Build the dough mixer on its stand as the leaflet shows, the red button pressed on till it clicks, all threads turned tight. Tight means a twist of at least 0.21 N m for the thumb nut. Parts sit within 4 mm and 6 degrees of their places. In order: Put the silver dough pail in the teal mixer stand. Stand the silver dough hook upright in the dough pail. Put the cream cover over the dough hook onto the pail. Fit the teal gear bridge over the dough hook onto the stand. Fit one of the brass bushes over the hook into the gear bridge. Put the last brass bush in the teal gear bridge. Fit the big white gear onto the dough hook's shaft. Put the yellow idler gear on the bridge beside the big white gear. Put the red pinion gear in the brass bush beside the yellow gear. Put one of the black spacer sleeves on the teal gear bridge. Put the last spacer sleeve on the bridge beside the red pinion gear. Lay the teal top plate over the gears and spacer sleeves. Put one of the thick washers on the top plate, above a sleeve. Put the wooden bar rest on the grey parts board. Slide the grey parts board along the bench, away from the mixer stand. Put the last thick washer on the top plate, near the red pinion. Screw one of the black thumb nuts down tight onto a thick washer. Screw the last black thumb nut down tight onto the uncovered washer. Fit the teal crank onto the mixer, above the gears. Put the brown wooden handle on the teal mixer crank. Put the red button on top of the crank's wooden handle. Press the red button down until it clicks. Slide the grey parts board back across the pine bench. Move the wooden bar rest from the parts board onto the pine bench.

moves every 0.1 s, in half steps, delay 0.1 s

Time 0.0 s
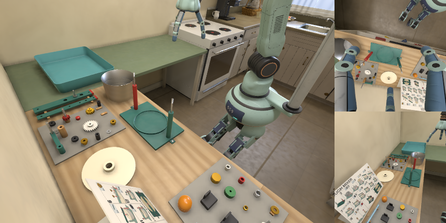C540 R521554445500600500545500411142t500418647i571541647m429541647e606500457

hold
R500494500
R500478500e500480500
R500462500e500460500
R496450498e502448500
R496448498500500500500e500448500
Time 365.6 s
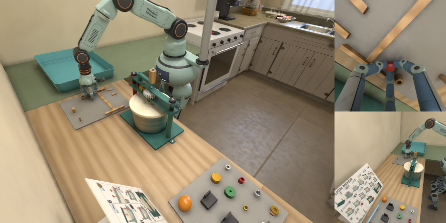C540 R391658467500600500446500416016t500484646i514508646m486507646e443534497

R510436494500496500500
R522418488500492500500
R540406480502486500500
R558400470502482500500
R570402464502480500500
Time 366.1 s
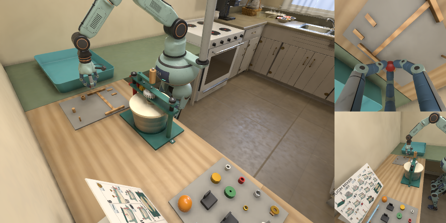C540 R398637463500600500453500412016t500484646i514508646m486508646e451520499

R578406460502480498500
R582410458502482498500
R584412456502482498500
R586414454502482498500
R586416454502482500500
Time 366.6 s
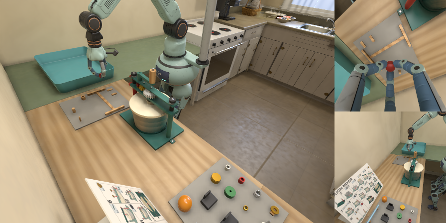C540 R420612452500600501470501405016t500484646i514508646m486508646e470502501

R588418454502482500500
R590418452502482498500
R590420452500482498500
R588422452500482498500
R592422452502482498500
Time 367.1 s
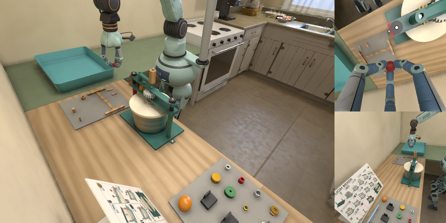C540 R444589439499600502486502401016t500484646i514508646m486508646e486492504

R592426452502482498500
R594426450502480498500
R596428450502480500500
R598434450500478500500
R600444448500474498500
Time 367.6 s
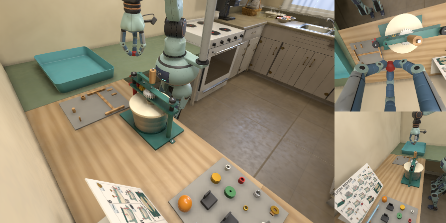C540 R470569426498600504505504400016t500484646i514508646m486508646e497489505

R588478454502474498500
R564530466502480500500
R538556480500488500500
R514550492
R502530500
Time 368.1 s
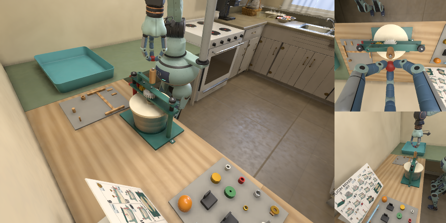C540 R488571417497600505523505403016t500484646i514508646m486508646e503491498

R498514502
hold
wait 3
R500502500
R500506500
R500510502
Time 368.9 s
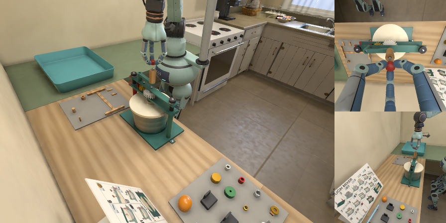C540 R488574417497600504523505403016t500484646i514508646m486508646e503492498

R502512504
R502510504
R502510502
R500510502
R500512502
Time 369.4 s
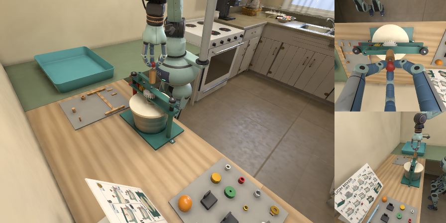C540 R488577418497600504523505403016t500484646i514508646m486508646e503492498

R500510502
R500508502
R500508500
R500510500
R500510500
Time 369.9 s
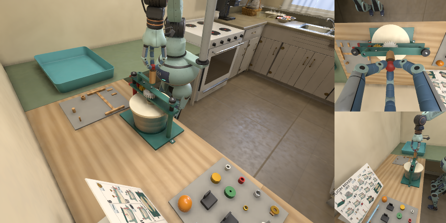C540 R488580418497600504523505403016t500484646i514508646m486508646e502492497

R500508500
hold
hold
Rt500511495i486491492m514493493
R500498500t500505498i493496497m507497497
R500496500t500499500i501500500m499500500
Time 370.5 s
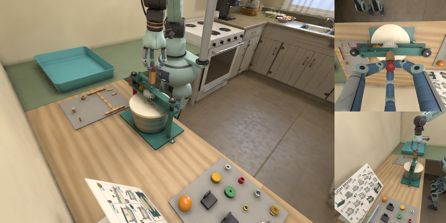C540 R488581418497600504523505403016t500484646i515508646m486508646e502492497

R500494500t500497500i502501500m498501500
R500490502496500498500t500496500i504502500m496502500
R500486504494500496500t500496500
R502482504494500496500t500498500m497502500
R502484502t500499500i501501500
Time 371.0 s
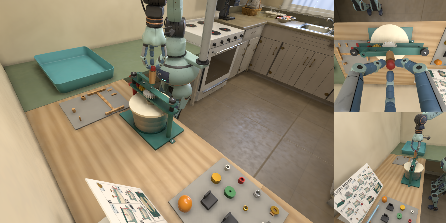C540 R489578418499600501523501403026t500479646i519510647m482510647e502491500

R500492500498500498500t500499500i501501500
Rm499501500
hold
hold
Rt500505500i495497500m505497500
hold
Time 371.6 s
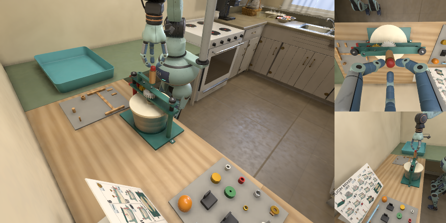C540 R489577418500600500523500403029t500478646i520511647m481511647e502490501

hold
Rt500505500i495497500m505497500
Rt500505500i495497500m505497500
Ri495497500m505497500
Rt500505500i495497499m505497499
